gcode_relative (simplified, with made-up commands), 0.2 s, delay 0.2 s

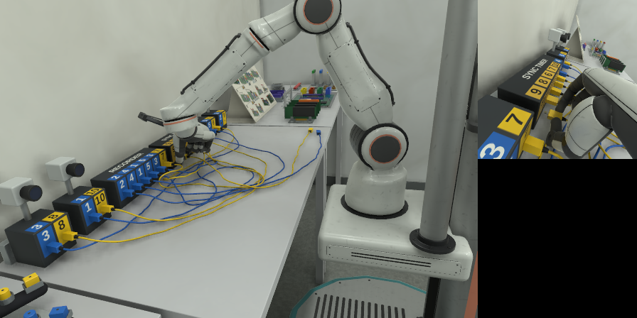R 654 -46 31, 37 -22 -90, -2 -97 23, 2, tips 25 50 154, 26 82 156, 9 64 89, -14 61 79, -31 59 72. Base. Camera 86 891 429, 35 -87 -36, -94 -34 -8

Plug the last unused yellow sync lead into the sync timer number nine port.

G91 G1 X3.2 Y-0.3 Z-0.8 A-0.3 B-0.1 C-0.2 S0.0
